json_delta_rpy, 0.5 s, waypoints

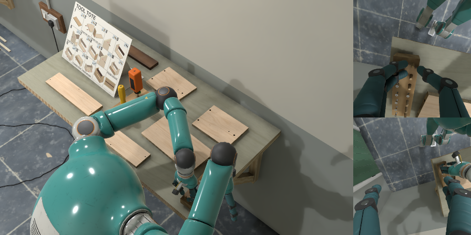R 317 -304 326, 0 0 -100, 0 100 0, 126, tips 0 -75 146, 12 74 147, -12 74 147. L 324 -88 52, 1 0 -100, -41 91 -1, 18, tips 0 19 145, 12 -17 146, -12 -17 146. Base. Camera -165 -908 1605, 32 57 -76, 85 -52 -3

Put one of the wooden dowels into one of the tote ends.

{"right": {"position": {"x": 0.0, "y": 0.1, "z": 0.0}}, "left": {"position": {"x": -0.1, "y": 0.1, "z": -7.0}, "rotation": {"roll": 0.3, "pitch": -0.3, "yaw": 0.0}, "thumb": {"thumb_x": 0.0, "thumb_y": 0.0, "thumb_z": -0.5}, "index": {"index_x": 0.0, "index_y": -0.1, "index_z": -0.1}, "middle": {"middle_x": 0.0, "middle_y": -0.1, "middle_z": -0.1}}, "base": {"forward": 0.0, "left": 0.2, "turn_left": 0.0}}
